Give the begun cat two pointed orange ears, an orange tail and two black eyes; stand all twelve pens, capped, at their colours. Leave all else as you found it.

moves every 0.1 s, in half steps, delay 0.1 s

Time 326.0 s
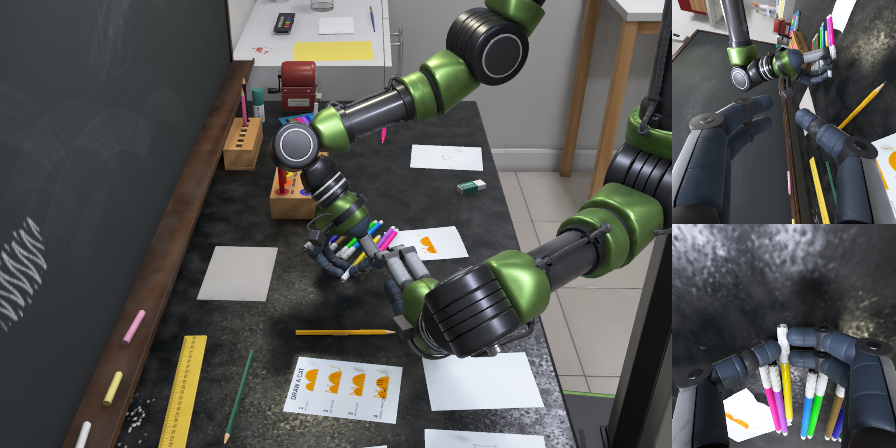C533 R500687497509599495411510545004t500489629i512511630m488511630e556604535 L513648444467515593512599489021t500520646i512481647m488482646e595618450

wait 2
R506494502500500503500
R505480504497502508500
R504458508491504516500
R500434517485506524500
R498414530477506535500
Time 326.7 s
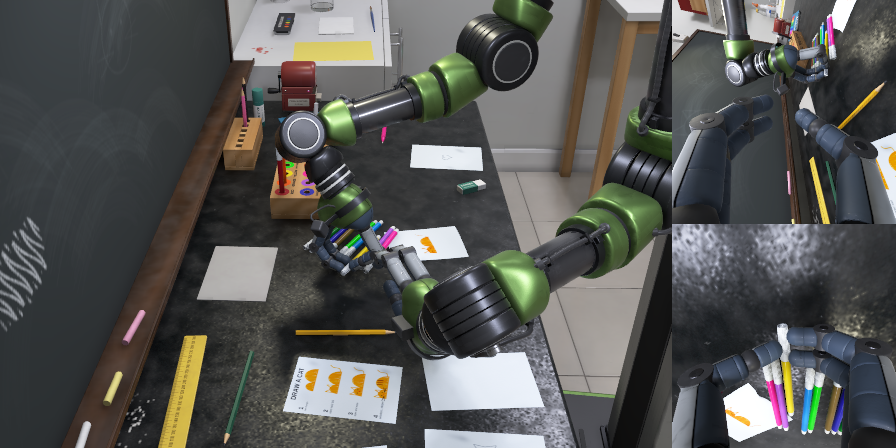C533 R500683498503600492411506546004t500490629i512511630m488511630e561607537 L513648444467515593513599489021t500520646i512481647m488482646e595618450

R494396545468506544500
R490384557462506549500
R487374565458508554500
R484370570458508554500
R482370576459506552500
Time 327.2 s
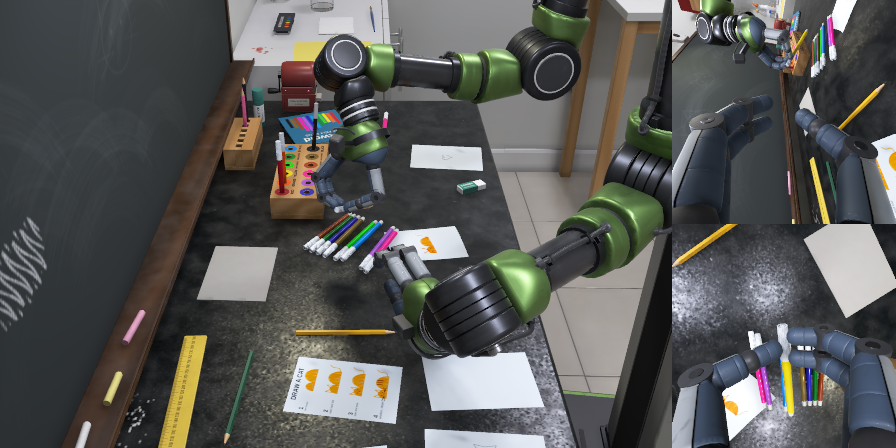C533 R497659508469589468415488551004t500490629i512511630m488511630e582616548 L513648444467515593512599489021t500520646i512481647m488482646e595618450

R477374582463506550500
R475380588465506548500t500502499i500497498m500497499
R471390598463506547500
R466400607463504547500
R461422620458504546500
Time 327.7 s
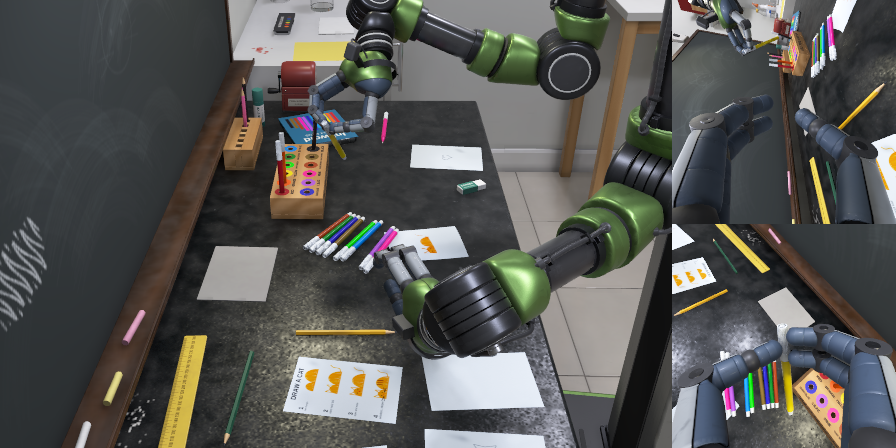C533 R491632526439560448424475560004t500490629i512511630m488510630e593618554 L513648444467515593512599489021t500520646i512481647m488482646e595618450

R459450631454506543500
R457490637445508534500
R453526634439512525500
R453562614442518515500
R453582587451522506500
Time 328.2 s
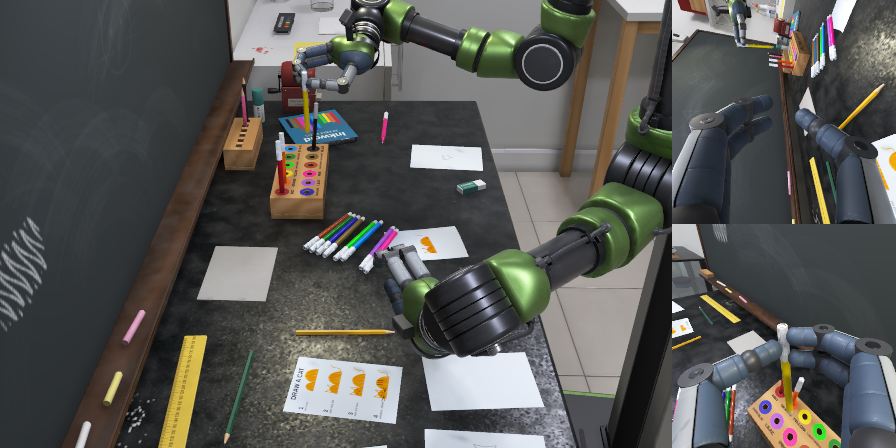C533 R480626554424518437434482573004t500490629i512511630m488510630e588617561 L513648444467515593512599489021t500520646i512481647m488482646e595618450

R457588552466526500500
R459578525481526496500
R471560506491520496500
R480540500496514495500
R491522498500508497500
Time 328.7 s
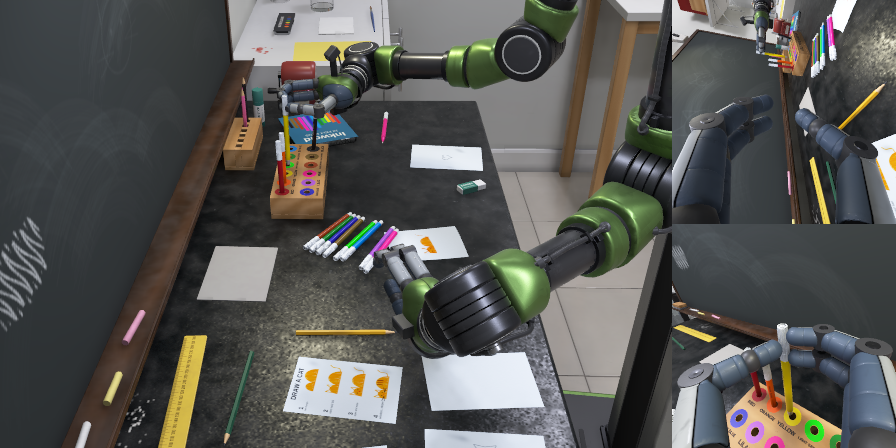C533 R471642564415505448448499585004t500490629i512511630m488510630e581615566 L513648444467515593512599489021t500520646i512481647m488482646e595618450

hold
hold
hold
R500502500
R499506502
R499510502
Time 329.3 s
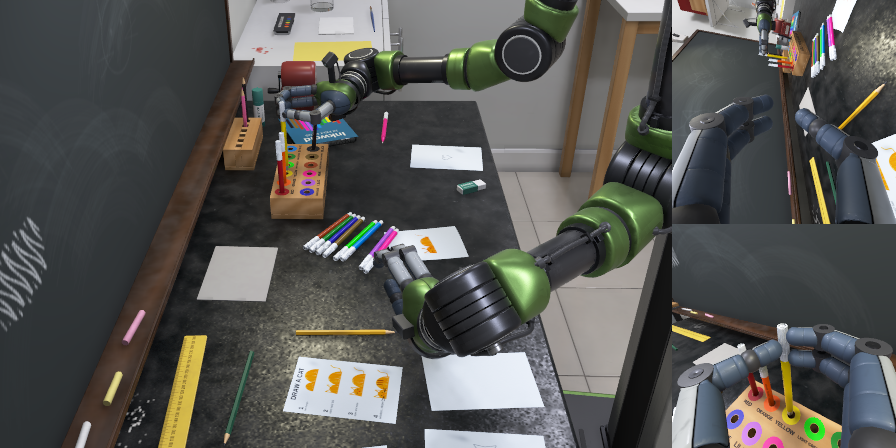C533 R470644564413506450450500587004t500490629i512511630m488510630e581615566 L513648444467515593512599489021t500520646i512481647m488482646e595618450

R502510501
R503510500
R503508500
hold
Rt500501500m500497498
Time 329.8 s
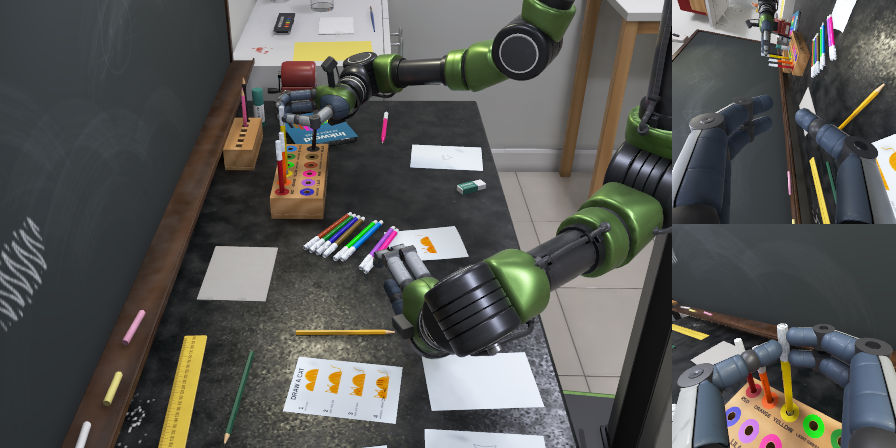C533 R470647564413506450450500587004t500490629i512511630m488510630e580615567 L513648444467515593512599489021t500520646i512481647m488482646e595618450

hold
hold
hold
R506498499499500504500
R510500500501500508500
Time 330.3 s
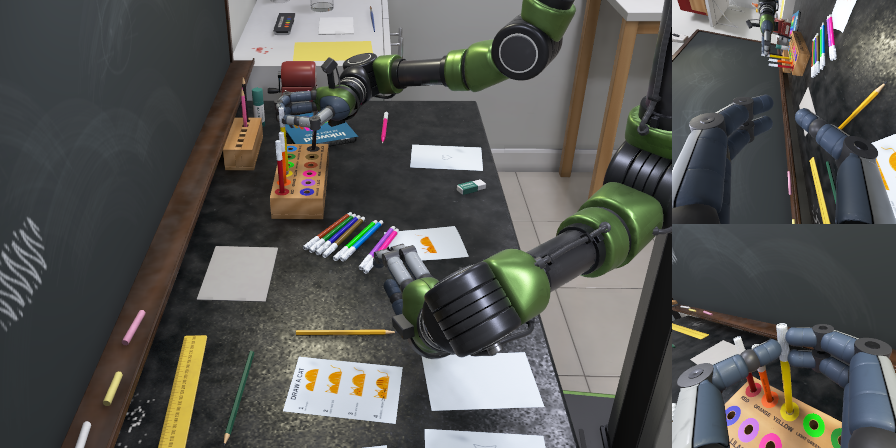C533 R470647564413506450450500587004t500489630i512510630m488510630e580615567 L513648444467515593512599489021t500520646i512481647m488482646e595618450

R516502499501500513500
R520502497501500518500
R522502497500500520500
R522502497502500521500
R521502498503502520500t500503499
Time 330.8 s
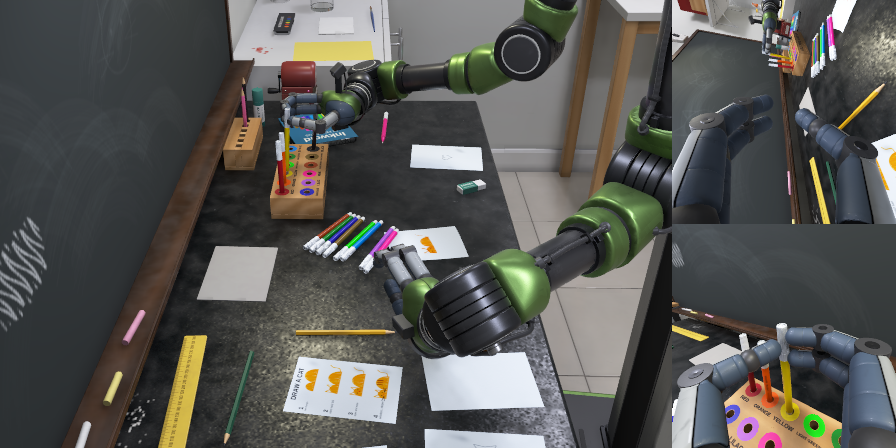C533 R473647564413497450451494587004t500489630i512510630m488510630e581615566 L513648444467515593512599489021t500520646i512481647m488482646e595618450

R521502498501502518500
R518502499503500517500
R516502499502500514500
R507502498501500508500
R500502500499500504500
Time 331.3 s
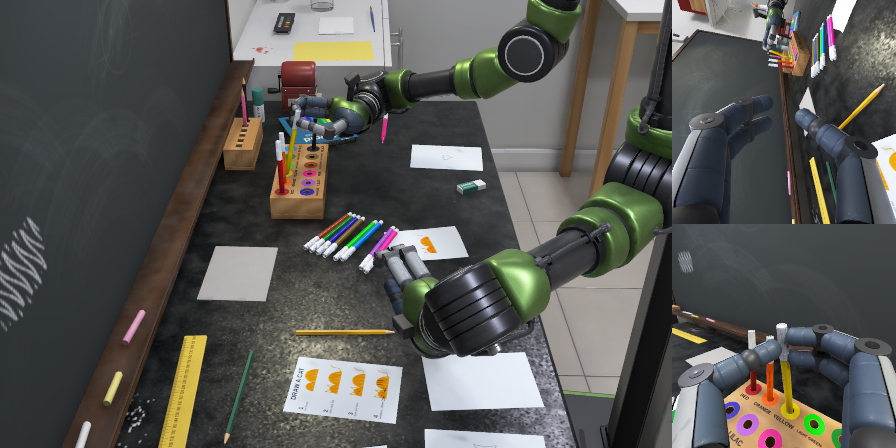C533 R477648564414486451452486587004t500489630i512510630m488510630e582615566 L513648444467515593512599489021t500520646i512481647m488482646e595618450

R496502499
R494504501
R496504499
R498506499
R501506498
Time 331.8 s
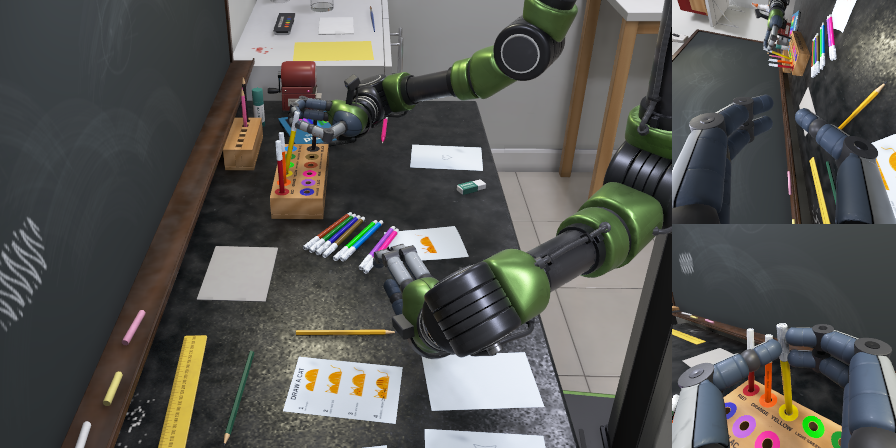C533 R476649564414484451453485587004t500489630i512510630m488510630e581615567 L513648444467515593512599489021t500520646i512481647m488482646e595618450

R503506500
R503504500
hold
hold
hold
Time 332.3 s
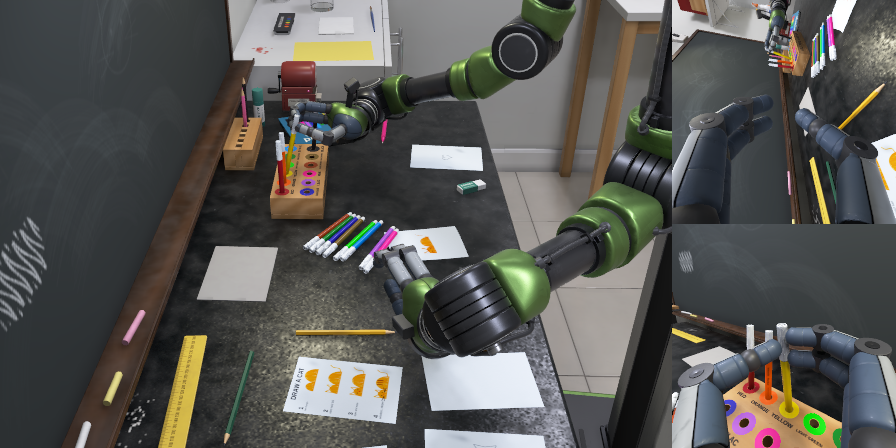C533 R476650563414484451453485587004t500489630i512510630m488510630e580614567 L513648444467515593512599489021t500520646i512481647m488482646e595618450

R497498500501500496500
R494498501500500490500
R491498498499500487500t500503498i500498500
R491498498501500486500
R490498500501500486500
R490498500501500486500
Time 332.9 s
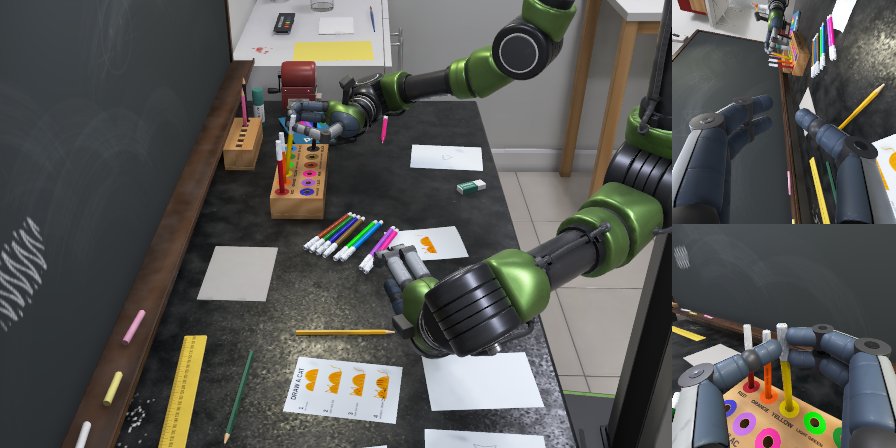C533 R474650563414490451452488587003t500490630i512510630m488510630e580615567 L513648444467515593512599489021t500520646i512481647m488482646e595618450

R490500500499500487500
R490500500499500487500
R490502500499500487500
R490504500499500487500
R490510500499500487500
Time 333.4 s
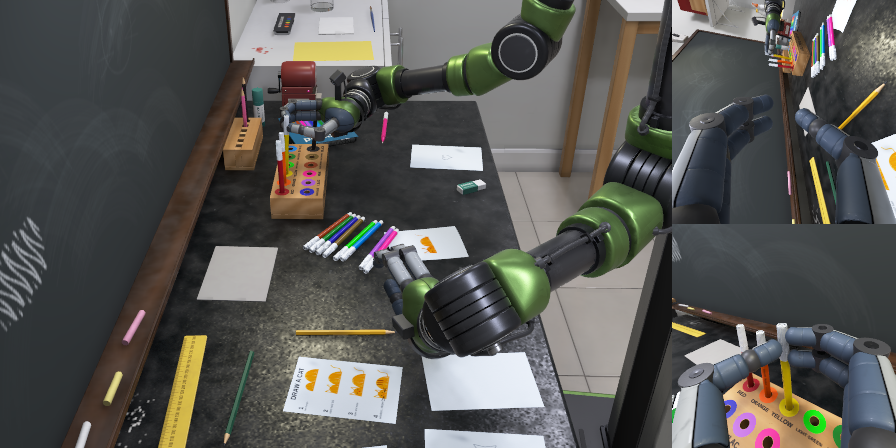C533 R472651564413499451451494587003t500490629i512510630m488510630e580614567 L513648444467515593512599489021t500520646i512481647m488482646e595618450

R491518498500500490500
R494520498500500493500
R498516499501500496500
hold
hold
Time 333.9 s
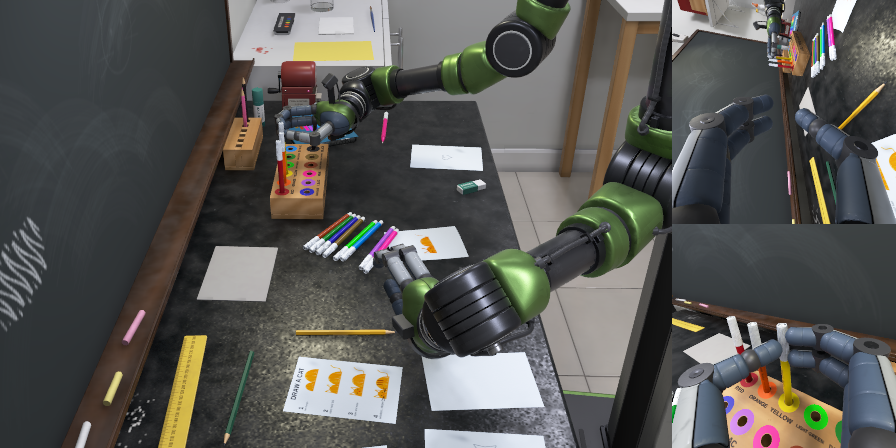C533 R470654563413505451450497587003t500490629i512510630m488510630e577614568 L513648444467515593512599489021t500520646i512481647m488482646e595618450

hold
Rm500498499
Rt500501500i500499500m500499500
Rt500499500i500501500m500501500
Rt500498500i500502500m500502500
Rt500496500i500504500m500504500
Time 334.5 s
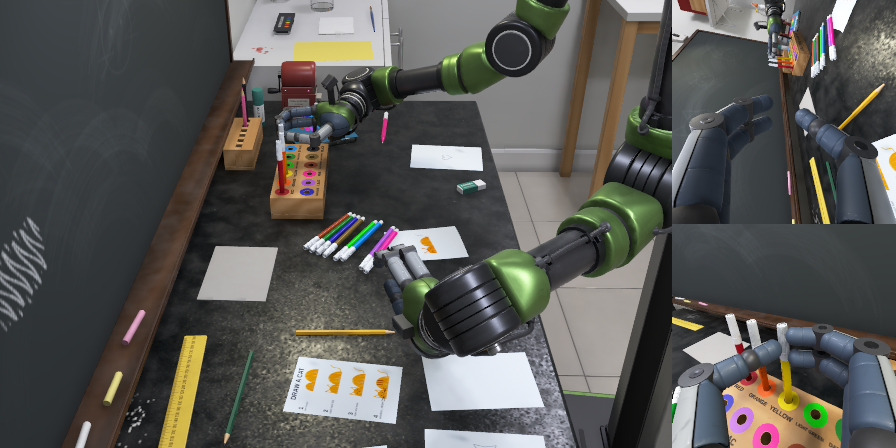C533 R470655563413506451450497587004t500489630i512510631m488510630e577614568 L513648444467515593512599489021t500520646i512481647m488482646e595618450

Rt500495500i500505500m500505500
Rt500493500i500506500m500506500
hold
Ri500503500
hold
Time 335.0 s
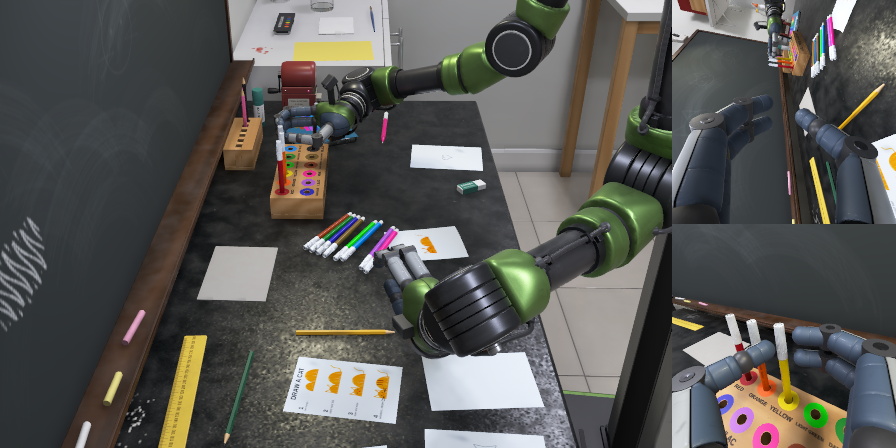C533 R470655563413506451450497587017t500482630i512516631m488516630e577614568 L513648444467515593512599489021t500520646i512481647m488482646e595618450

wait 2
R500496500
R503478500
R507460500501500498500
R532458501510500490500
R560468499521502478500
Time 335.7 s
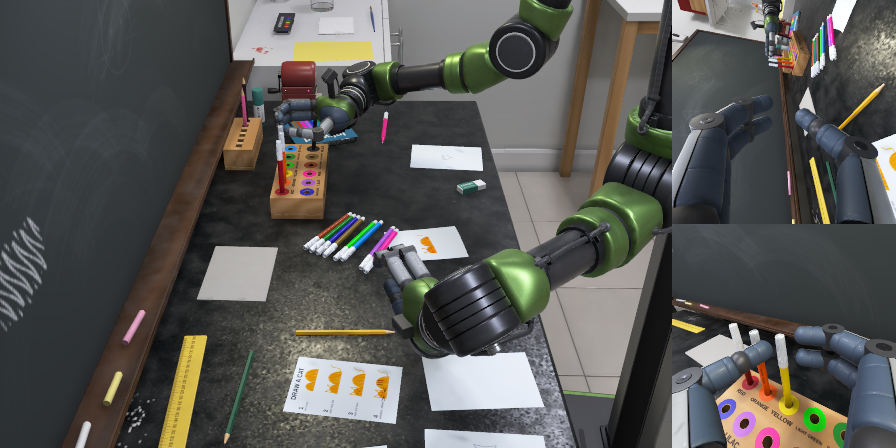C533 R470651564413507451450497587020t500481630i512518631m488518630e579614567 L513648444467515593512599489021t500520646i512481647m488482646e595618450

R589496493532502466500
R601520487539502457500
R597538477541500451500
R585542466542498449500
R569544454542494449500
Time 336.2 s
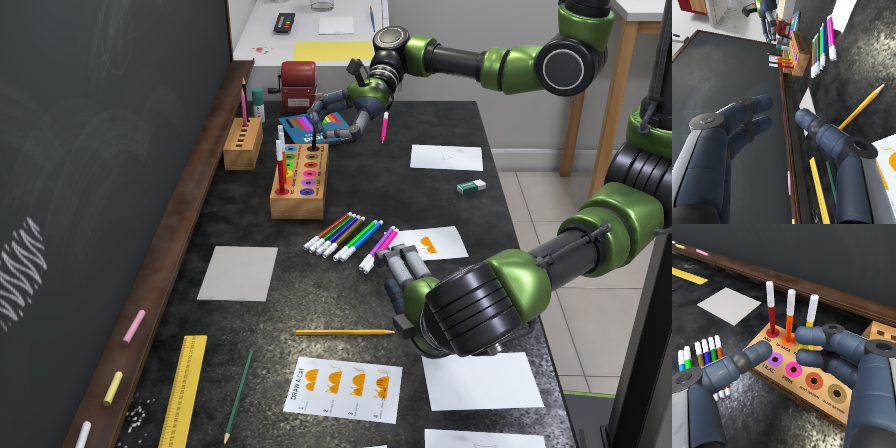C533 R489654561421544458449489585020t500481630i512518631m488518630e597618557 L513648444467515593512599489021t500520646i512481647m488482646e595618450

R556544444542490449500
R542542432544488450500
R530542422547484453500
R515540412549482457500
R504540404550480459500
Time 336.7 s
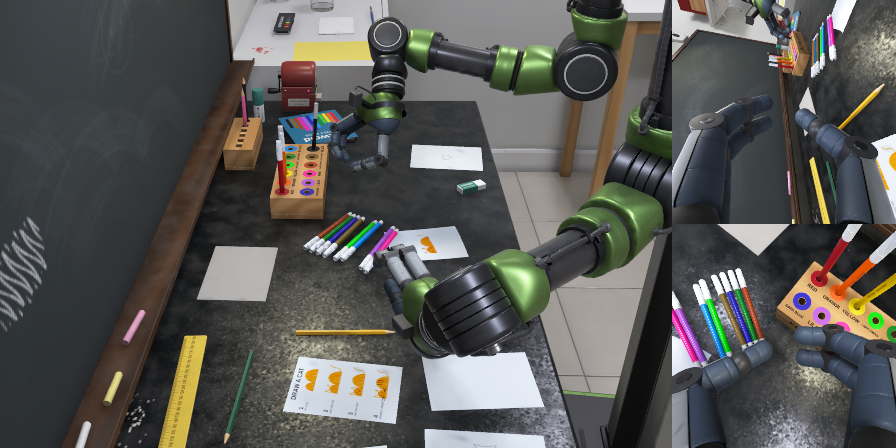C533 R500665547448582475437483576020t500481630i512518631m488518630e602619553 L513648444467515593512599489021t500520646i512481647m488482646e595618450

R492540395553480462500
R485540392553480465500
R482538400547482470500
R483536415538486476500
R490536446525490483500
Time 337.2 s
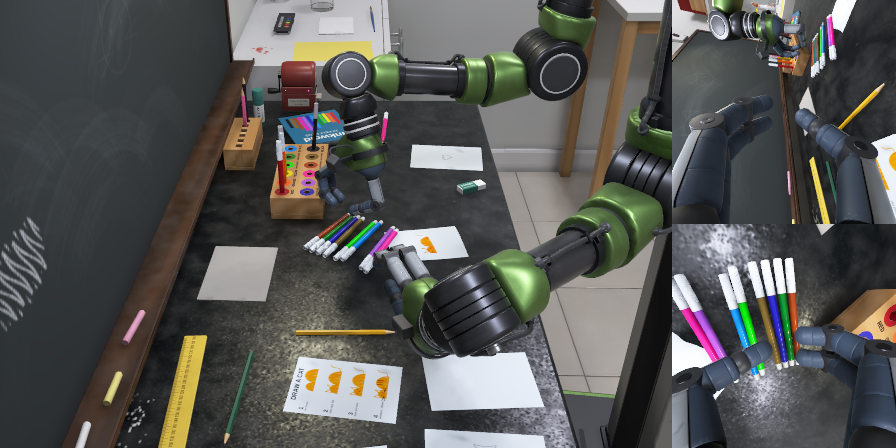C533 R498675526474596505422476557020t500481630i512518631m488518630e585617550 L513648444467515593513599489021t500520646i512481647m488482646e595618450

R496536472513494489500
R500526493
hold
hold
hold
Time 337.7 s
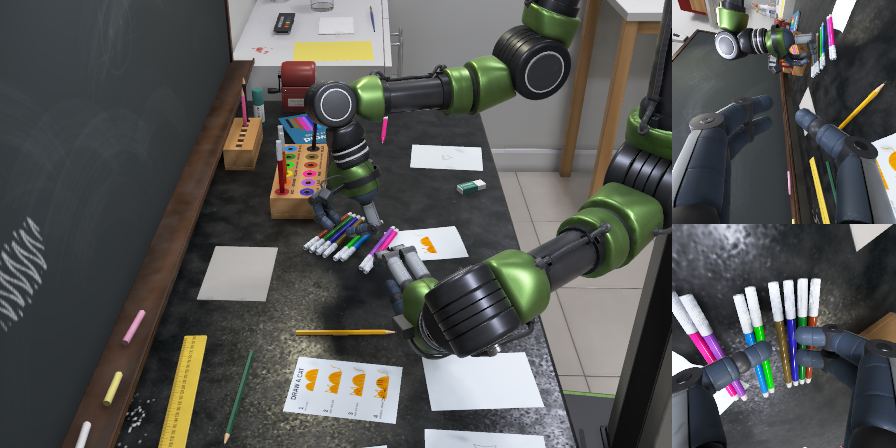C533 R497680521480597513418476552020t500481630i512518631m488518630e577614545 L513648444467515593512599489021t500520646i512481647m488482646e595618450

R501510498
R501520498
R501522498
R501516498
R498508493
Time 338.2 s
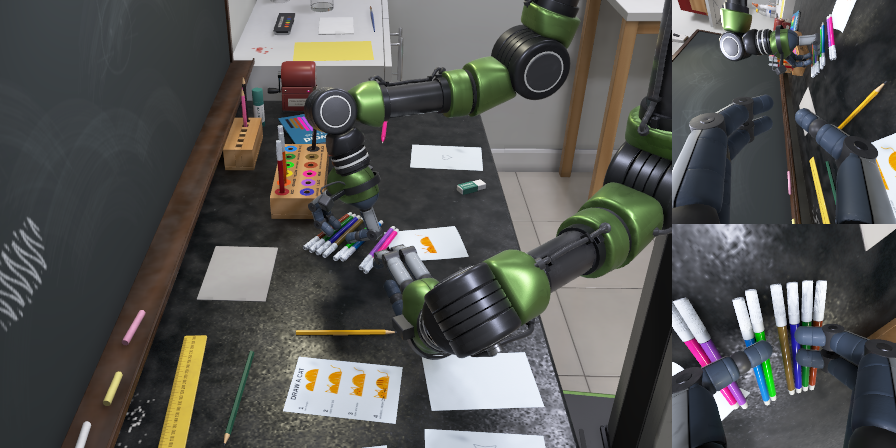C533 R497684520480597513418477552019t500481629i512518631m488518630e576614545 L513648444467515593512599489021t500520646i512481647m488482646e595618450

R493504485
R485502474
R477502461
R472502454t500497502
R473502453
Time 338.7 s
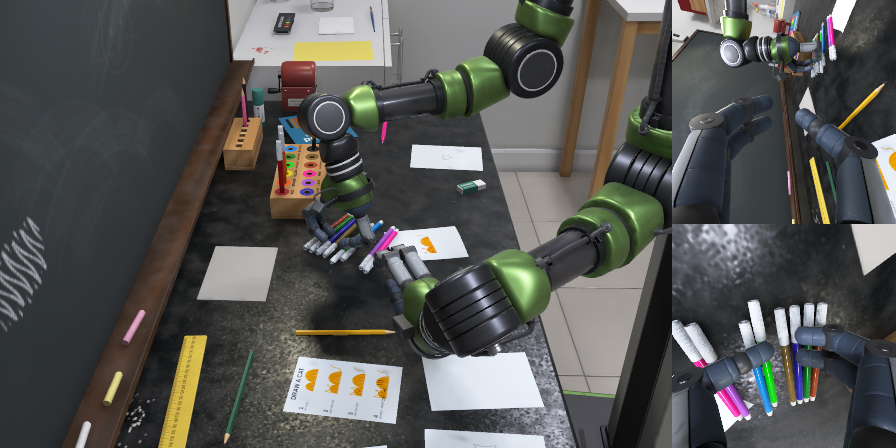C533 R494684515480597512418477552018t500483628i512518631m488518630e573613543 L513648444467515593512599489021t500520646i512481647m488482646e595618450

R479502465
R488500476t500496503
R494492488500500500500
R500486493500500497500t500496503
R502488491494500491500
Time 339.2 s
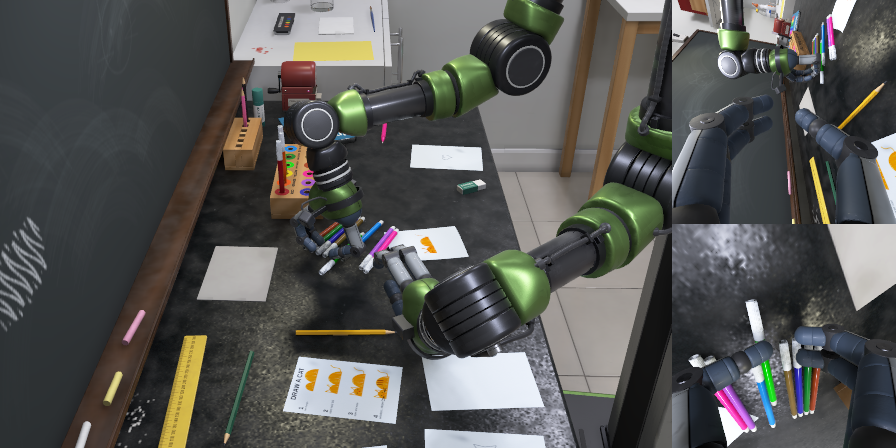C533 R490683509481597512418477552020t500480630i512518631m488518630e566610540 L513648444467515593512599489021t500520646i512481647m488482646e595618450

R502492487489500485500t500499500
R503500480485500477500t500501499
R502502477483500473500t500502498
R502504477483500473500
R504502481485500477500
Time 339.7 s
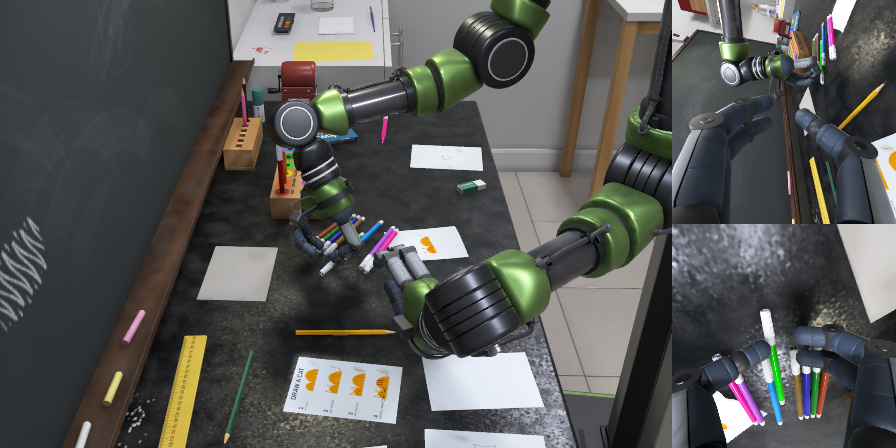C533 R490683504495600504416494554021t500480630i512518631m488518630e559606538 L513648444467515593512599489021t500520646i512481647m488482646e595618450

R505500486487500483500
R503500492491500488500
R502500497
hold
hold
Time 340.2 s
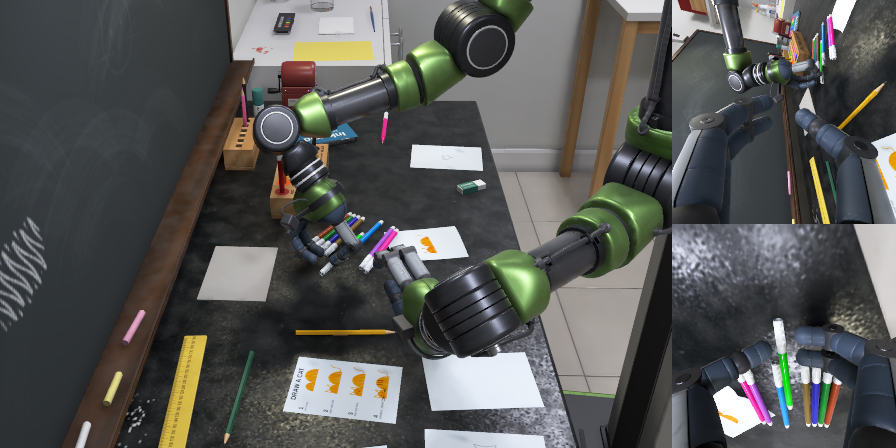C533 R491683502506600496416507553020t500480629i512518631m488518630e551601537 L513648444467515593512599489021t500520646i512481647m488482646e595618450

hold
R504512498498496499500
R507524498498494496500
R507526498498494496500
R506516499
R503508500
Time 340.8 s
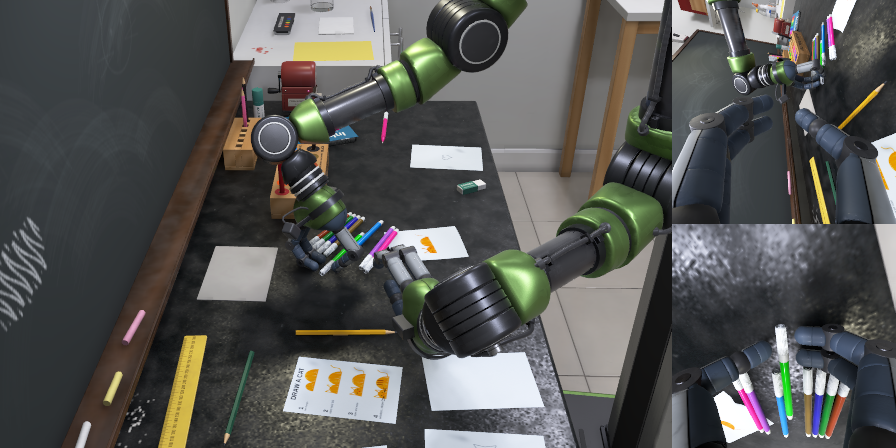C533 R491687501508600496414509551020t500480629i512517630m488517630e548598536 L513648444467515593512599489021t500520646i512481647m488482646e595618450

Ri500501501m500501501
hold
Ri500502502m500502502
hold
Rt500504500i500498502m500498502
Rt500505500i500497501m500497501
Ri500496501
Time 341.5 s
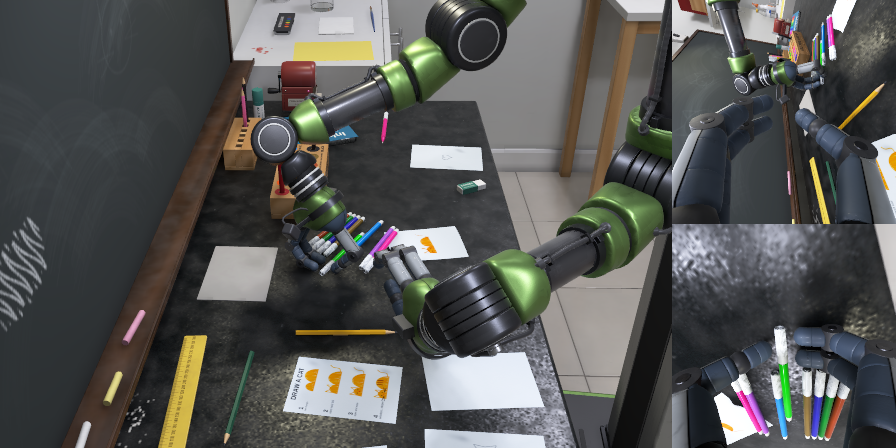C533 R491687501508600495414509551018t500481629i512517629m488517629e547598536 L513648444467515593512599489021t500520646i512481647m488482646e595618450

Rt500505500i500496501m500496501
Rt500505500i500496501
Ri500496501m500496501
R506504502t500504500i500496501m500496501
Rt500500501i500501501m500501501
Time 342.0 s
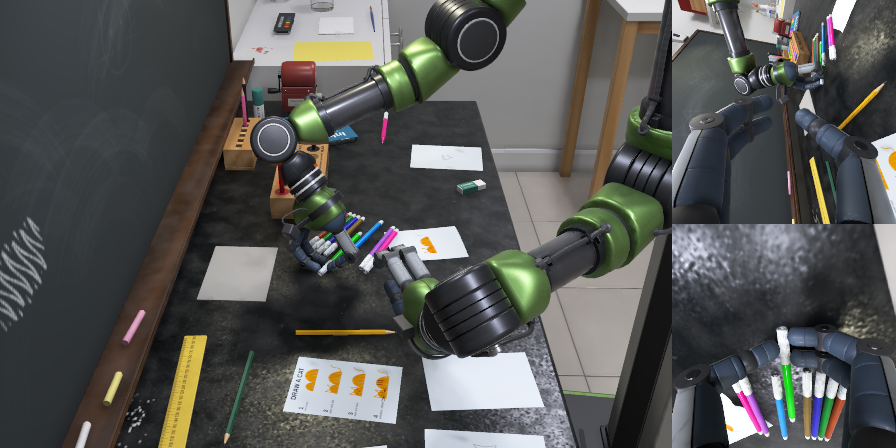C533 R491687501508600495414509551006t500488629i512511630m488512630e547597535 L513648444467515593512599489021t500520646i512481647m488482646e595618450

Rt500502499i500500499m500500499
Rt500503498i500499499m500499499
hold
Ri500498500
hold
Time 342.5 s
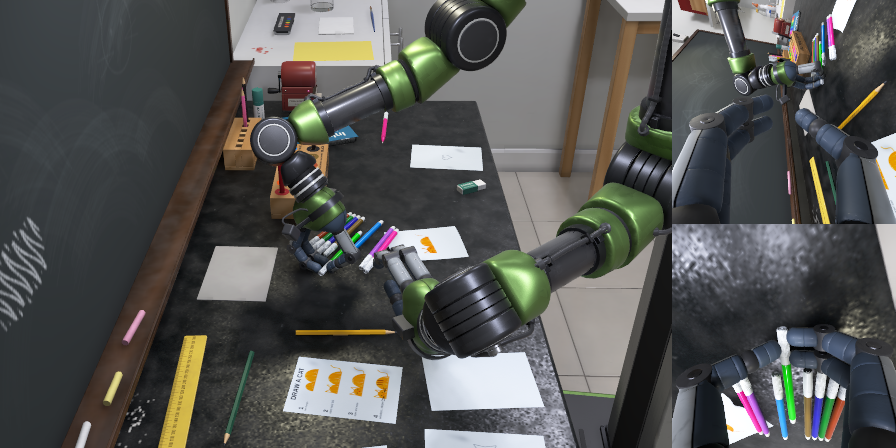C533 R491687501508600495414509551005t500489629i512511629m488511629e547598535 L513648444467515593512599489021t500520646i512481647m488482646e595618450

hold
R505494504499502502500
R505482504498504506500
R505458504495506514500
R505434504492508521500m500498499
R506414512486512529500i500498499
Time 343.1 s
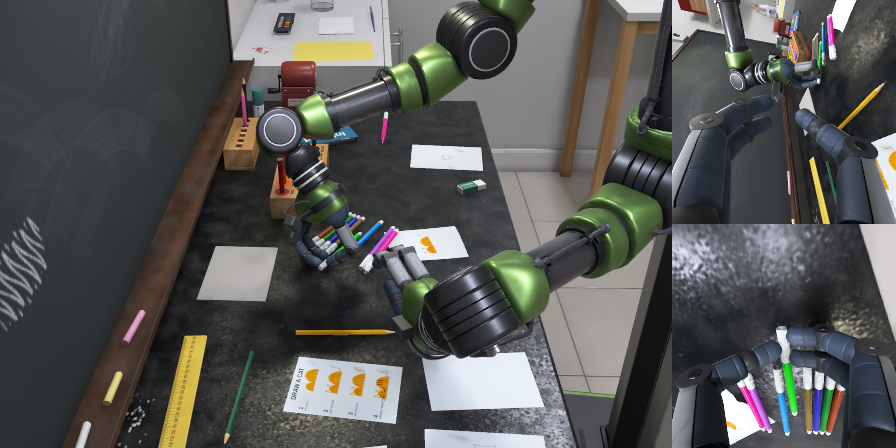C533 R491683501503600493415506553004t500489628i512511630m488511630e552602537 L513648444467515593513599489021t500520646i512481647m488482646e595618450

R506402522480516537500
R502408538472520544500
R498422553466522547500
R495438568460526548500
R493446574460526548500
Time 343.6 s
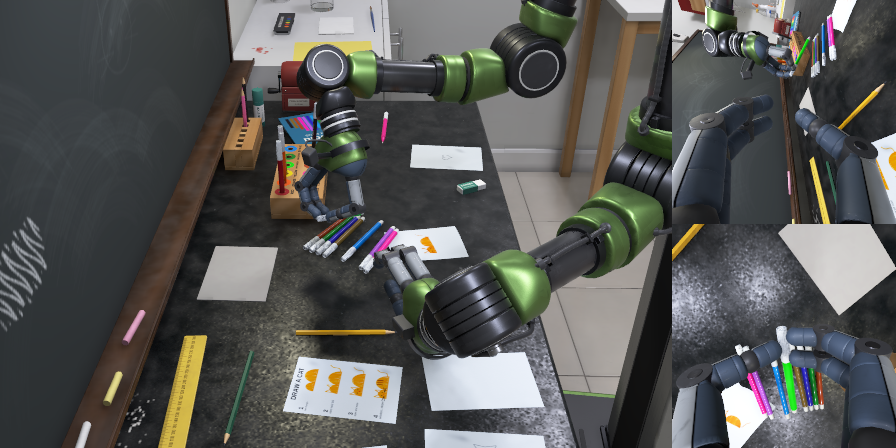C533 R490664507471593477423492564004t500489628i512511630m488511630e575614547 L513648444467515593512599489021t500520646i512481647m488482646e595618450

R491448580460530548500
R490448585463532547500
R489448589465534548500t500502500
R488450591467536548500
R489454593470540548500i500497499
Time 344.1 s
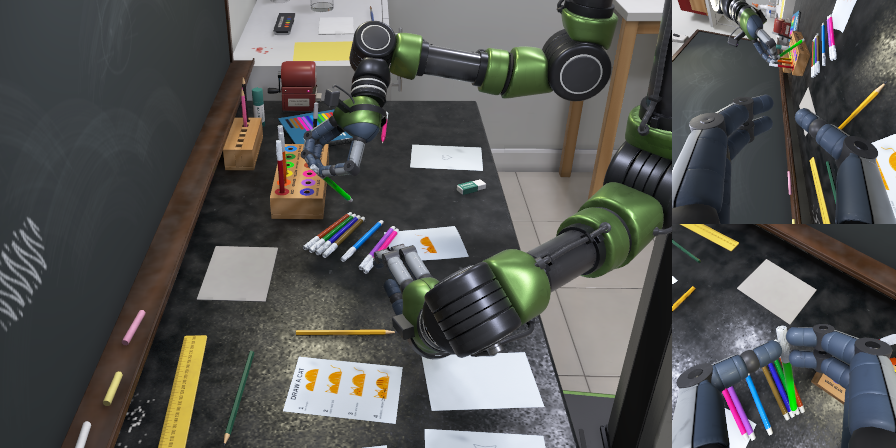C533 R487652525435567464444490582004t500489629i512511630m488511630e597618553 L513648444467515593512599489021t500520646i512481647m488482646e595618450

R485458595473542547500m500498499
R482460596476544547500t500502499
R477464595478544546500
R477470599481548546500
R478474608485550544500
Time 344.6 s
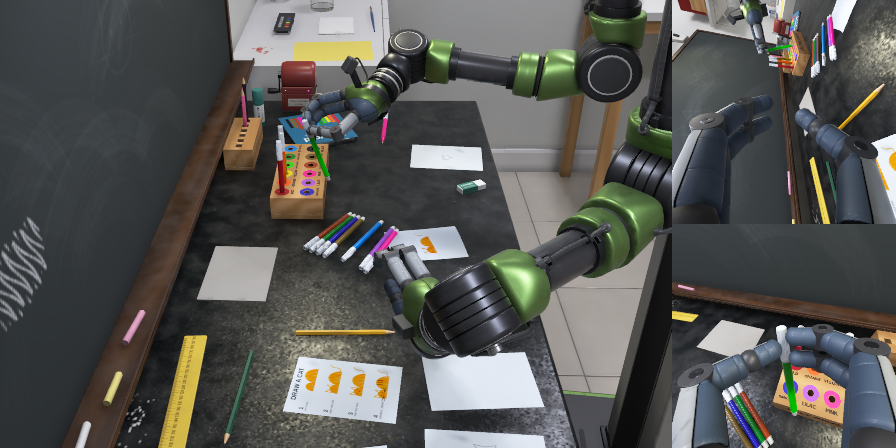C533 R482642546408532480476494597004t500490629i512510630m488511630e611618551 L513648444467515593512599489021t500520646i512481647m488482646e595618450

R482484613489554539500
R480490615494552532500
R471506590495542524500
R458520561497528515500
R458524531
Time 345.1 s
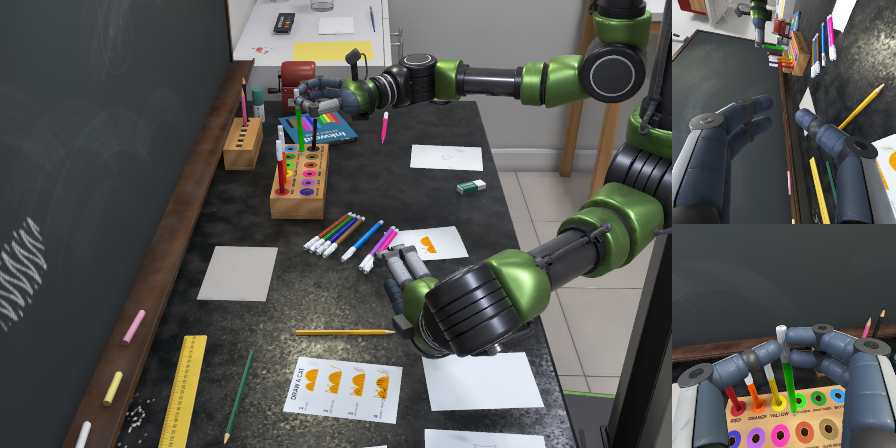C533 R476640570401507513513499599004t500490629i512510630m488511630e613618549 L513648444467515593512599489021t500520646i512481647m488482646e595618450

R466522512500506503500
R482512501
hold
hold
hold
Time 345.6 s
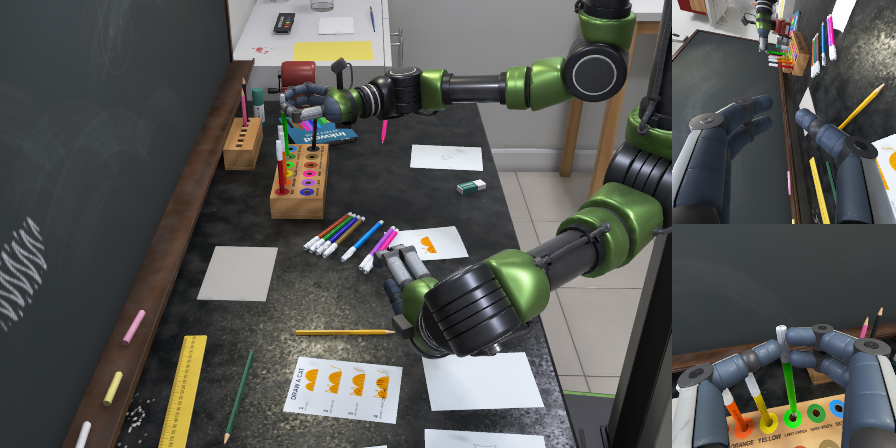C533 R470643573402505518518500598004t500490629i512510630m488511630e606619552 L513648444467515593512599489021t500520646i512481647m488482646e595618450

hold
R501504498
R501508496
R501512496
R502510497
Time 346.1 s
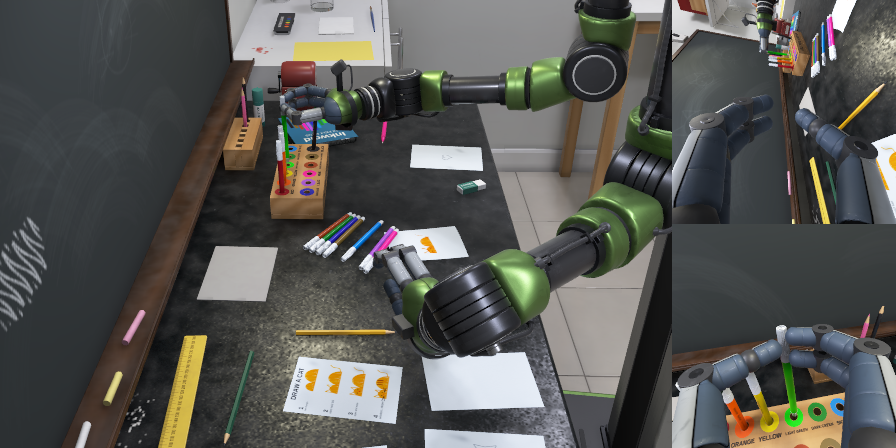C533 R470644572402505518518500598004t500490629i512510630m488511630e606619552 L513648444467515593512599489021t500520646i512481647m488482646e595618450

R503510500
R503508500
hold
hold
hold
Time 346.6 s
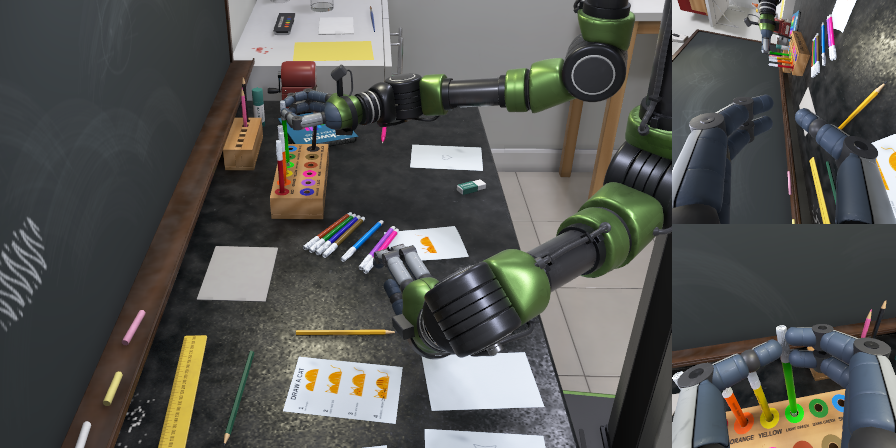C533 R470647572402505518518500598004t500490629i512510630m488511630e606619552 L513648444467515593512599489021t500520646i512481647m488482646e595618450

R507500500500500503500
R513500499501500508500
R518502499501500513500
R518502499501500518500
R521504498501500518500
R521502498503500520500
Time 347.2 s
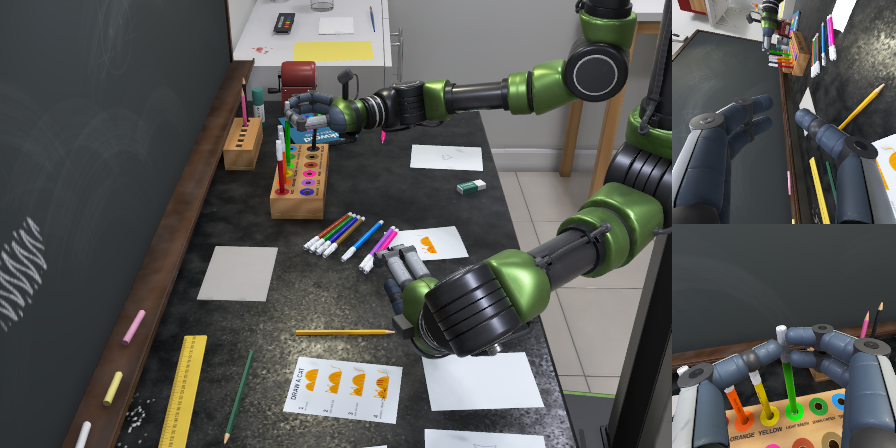C533 R472647572402499517517500598004t500490629i512510630m488511630e607619552 L513648444467515593512599489021t500520646i512481647m488482646e595618450

R521502498503500520500
R521502498503500520500
R518502499501500518500
R516504499499500514500
R507502500
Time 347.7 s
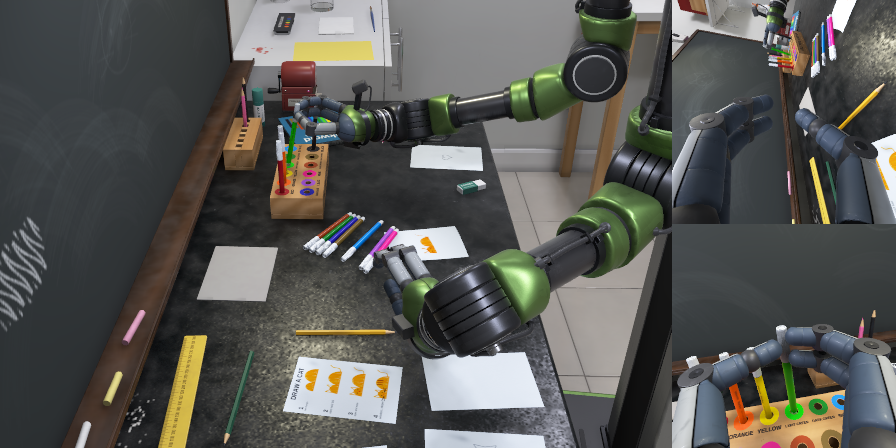C533 R476647571403484517517501598004t500490629i512510630m488511630e606619552 L513648444467515593512599489021t500520646i512481647m488482646e595618450

R500502500500500503500
R494500501
R494504501
R497506500
R500506500
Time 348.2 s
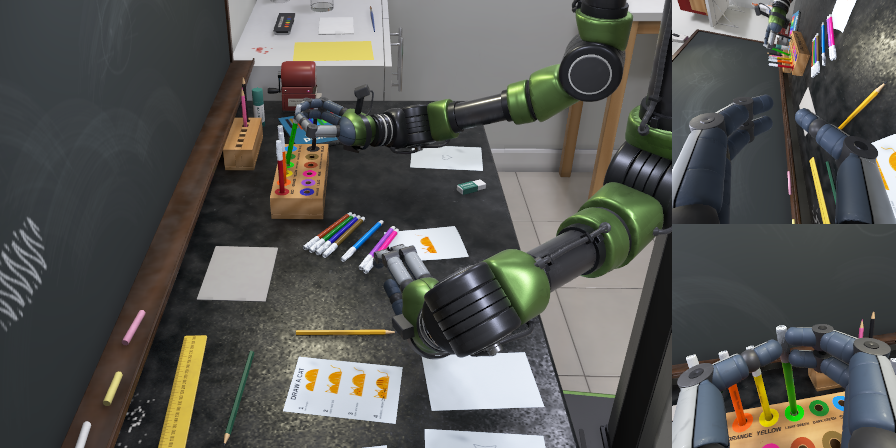C533 R476648572403481517517502598004t500490629i512510630m488511630e604619552 L513648444467515593512599489021t500520646i512481647m488482646e595618450

R502506501
R502506501
hold
hold
Ri500497498m500498500
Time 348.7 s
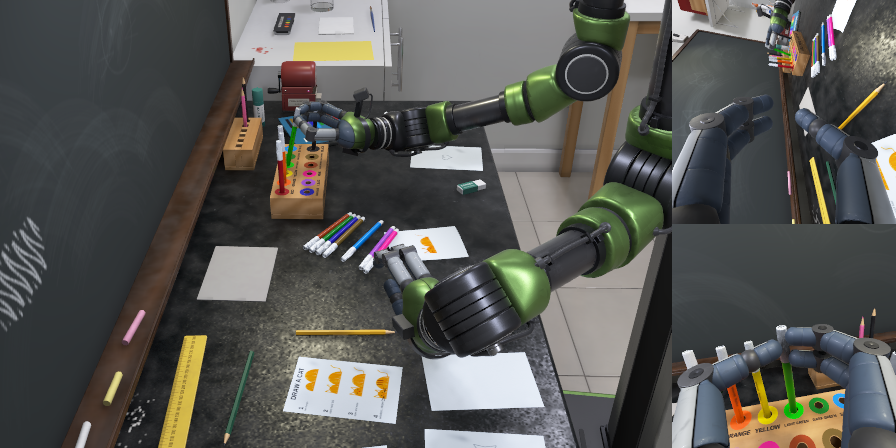C533 R476650572403481517517502599004t500490629i512510630m488511630e603619553 L513648444467515593512599489021t500520646i512481647m488482646e595618450

hold
hold
hold
R498498499500500497500
R494498501499500492500
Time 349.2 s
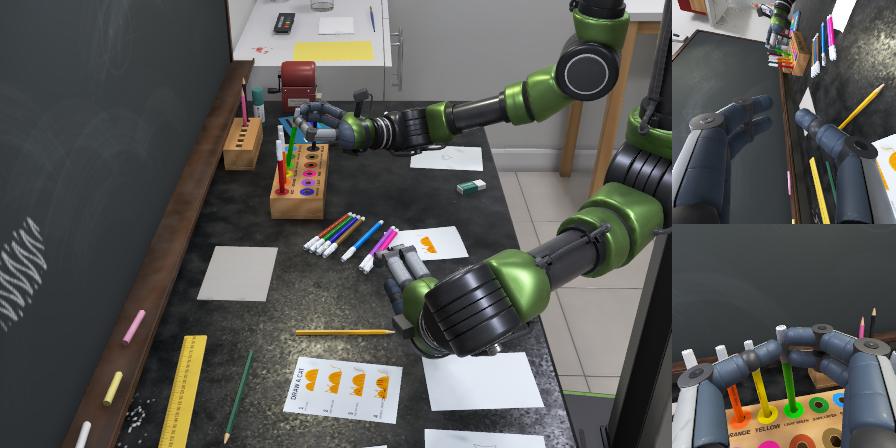C533 R476650572403481517517502599003t500489629i512510630m488511630e603619553 L513648444467515593512599489021t500520646i512481647m488482646e595618450

R492498501497500488500
R490498503498500486500
R490498503498500486500
R490498503498500486500
R490500503498500486500
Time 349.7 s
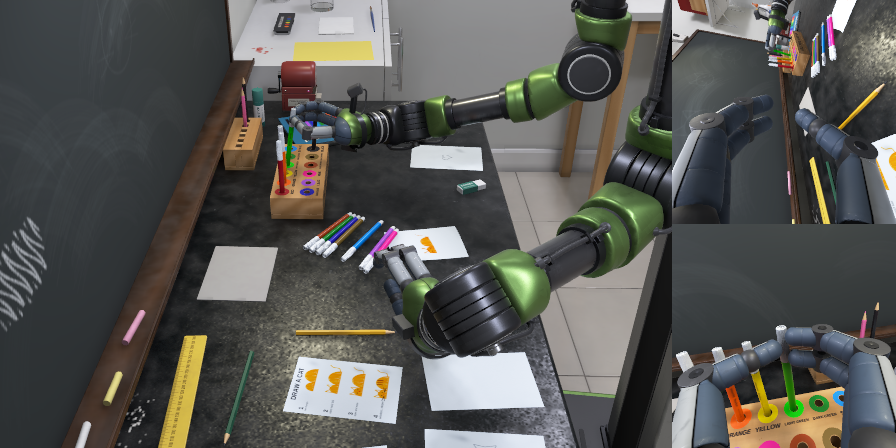C533 R474650572402489517517501598003t500489629i512510630m488511630e604619553 L513648444467515593512599489021t500520646i512481647m488482646e595618450

R489500502497500488500
R489500502497500488500
R489502502497500488500
R490510503498500489500
R493520502498500489500
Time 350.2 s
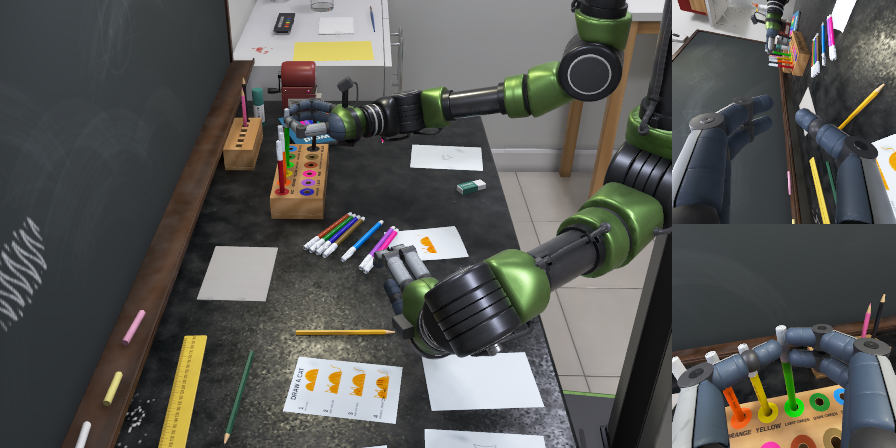C533 R471650572402500517517502598003t500489629i512510630m488511630e604619553 L513648444467515593512599489021t500520646i512481647m488482646e595618450

R496520502
R497516500499500494500
hold
hold
hold
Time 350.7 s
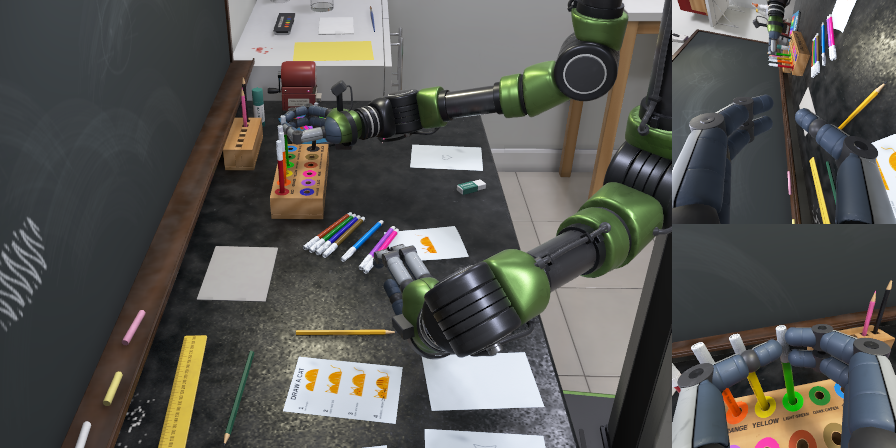C533 R470654573402505517518502598003t500489629i512510630m488511630e603619553 L513648444467515593512599489021t500520646i512481647m488482646e595618450

hold
Ri500499499
Rt500501500i500499500m500499500
Rt500498500i500502500m500502500
Rt500497500i500503500m500503500
Rt500495500i500505500m500505500
Rt500493500i500506500m500506500
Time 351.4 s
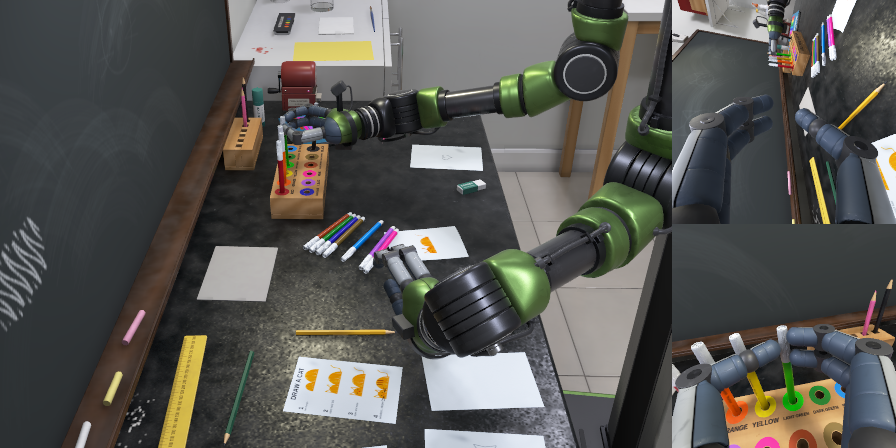C533 R470654573402506517518502598007t500487629i512511630m488512630e603619553 L513648444467515593512599489021t500520646i512481647m488482646e595618450

Ri500505500
hold
Ri500502501
hold
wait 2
R503488500
